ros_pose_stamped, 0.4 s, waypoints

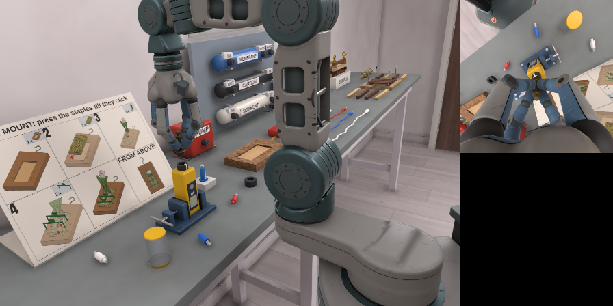R 417 -288 1056, 0 0 -100, 90 -43 0, 10, tips 0 -14 157, 15 0 157, 0 15 157, -14 0 157. Base. Camera 319 444 1307, -2 -93 -37, -100 5 -7
pose: {position: {x: 0.4171, y: -0.2884, z: 1.0564}, orientation: {x: 0.845, y: 0.536, z: -0.001, w: 0.000}}
gripper: {position: 0.0104}
thumb: {thumb_x: 0.0000, thumb_y: -0.0144, thumb_z: 0.1570}
index: {index_x: 0.0152, index_y: 0.0000, index_z: 0.1568}
middle: {middle_x: 0.0000, middle_y: 0.0151, middle_z: 0.1572}
ring: {ring_x: -0.0144, ring_y: 0.0000, ring_z: 0.1569}
base: {forward: 0.0000, left: 0.0000, turn_left: 0.000}

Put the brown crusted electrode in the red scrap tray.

pose: {position: {x: 0.4171, y: -0.2884, z: 1.0653}, orientation: {x: 0.845, y: 0.535, z: -0.001, w: -0.001}}
gripper: {position: 0.0000}
thumb: {thumb_x: 0.0000, thumb_y: -0.0043, thumb_z: 0.1524}
index: {index_x: 0.0012, index_y: 0.0000, index_z: 0.1495}
middle: {middle_x: 0.0000, middle_y: 0.0000, middle_z: 0.1489}
ring: {ring_x: -0.0002, ring_y: 0.0000, ring_z: 0.1498}
